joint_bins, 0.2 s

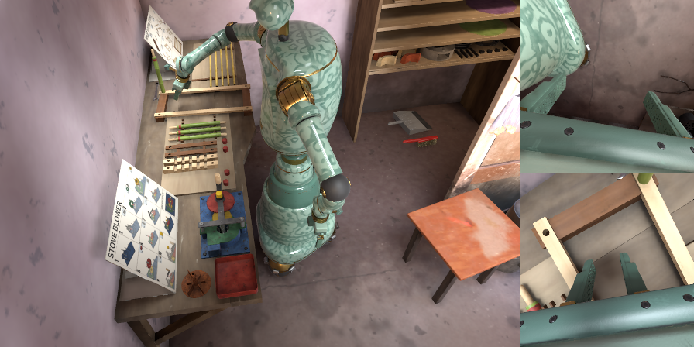R joints 57 60 -70 94 70 -82 -97, 524 -412 893, 35 -21 -91, -36 -93 8, 36. L joints -24 62 -67 97 -14 -36 103, -22 361 636, 6 -4 -100, 8 100 -4, 110. Torso joints 376. Base. Camera 290 1253 2020, -7 -68 -73, -99 14 -4

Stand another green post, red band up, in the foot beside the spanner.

132 121 125 133 159 105 126 83 128 128 128 128 128 128 128 255 128 128 128 128
